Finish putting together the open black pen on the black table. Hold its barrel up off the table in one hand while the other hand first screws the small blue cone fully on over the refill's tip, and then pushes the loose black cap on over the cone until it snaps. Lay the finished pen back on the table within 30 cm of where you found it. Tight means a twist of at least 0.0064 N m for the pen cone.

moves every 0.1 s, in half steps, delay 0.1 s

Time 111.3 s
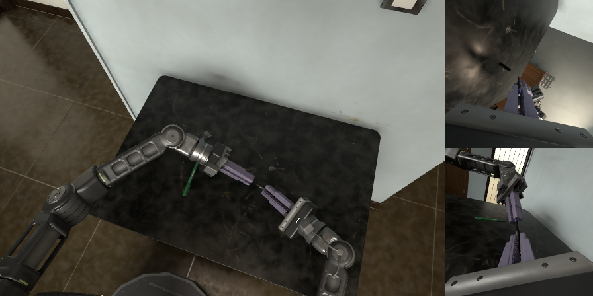C564 R528726326435523572553447566009e536714200 L518722331584540464547412510007e392697304

hold
hold
L499498498500500500510
L499498498500500500507
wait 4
L497496499479490508500
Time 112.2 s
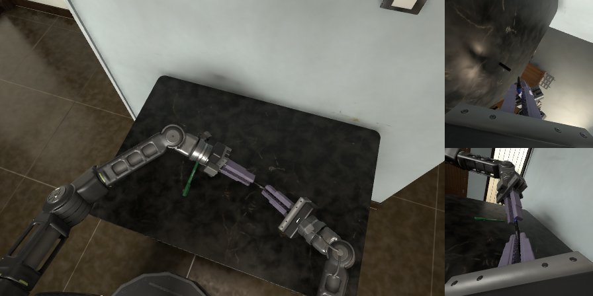C564 R528726326435523572554447565009e536714200 L518722330584541464547412511014e393697304

L497496499442472525500
L497498499418462536500
L496498498412458537500e498490504
L496498498410456538500
L496498498409456539500
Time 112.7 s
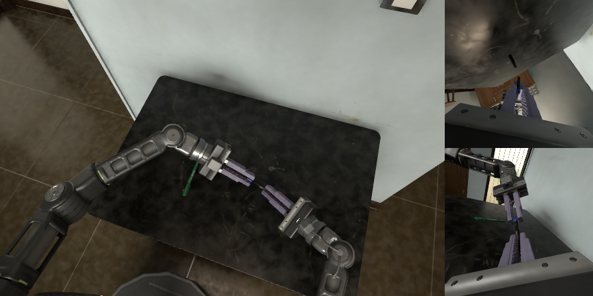C564 R528726326435523572554447565009e536714200 L518722330584541464553454571014e391694305

L499498498410458538500
L499498498410458538500e506490501
L497498499431466530500
L497498499468484513500
L497498499492496503500
